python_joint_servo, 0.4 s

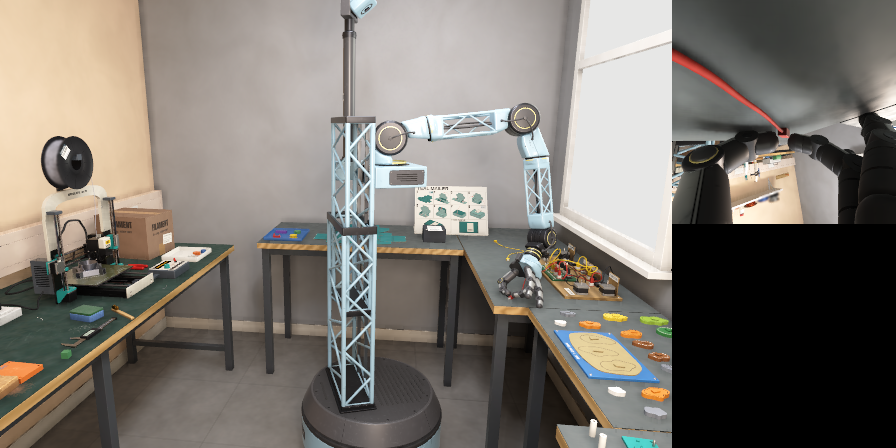R joints 16 77 -7 95 -38 49 91, 436 -324 14, -65 -37 -67, 34 -92 18, 10, tips 0 -19 158, 30 104 172, 0 15 161, -30 94 176. Torso joints 740. Base. Camera -506 -1774 635, 19 96 -21, 98 -19 0
arm.servo_j([0.277, 1.351, -0.124, 1.665, -0.656, 0.853, 1.581])
arm.gripper.move(0.010)
arm.move_thumb(0.000, -0.019, 0.158)
arm.move_index(0.030, 0.104, 0.172)
arm.move_middle(0.000, 0.015, 0.161)
arm.move_ring(-0.030, 0.094, 0.176)
torso.move(0.740)
base.move(0.000, 0.000, 0.000)

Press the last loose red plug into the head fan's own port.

arm.servo_j([0.296, 1.355, -0.103, 1.651, -0.664, 0.866, 1.521])
arm.gripper.move(0.018)
arm.move_thumb(0.000, -0.021, 0.157)
arm.move_index(0.030, 0.126, 0.155)
arm.move_middle(0.000, 0.020, 0.161)
arm.move_ring(-0.030, 0.119, 0.161)
base.move(0.000, 0.000, 0.001)
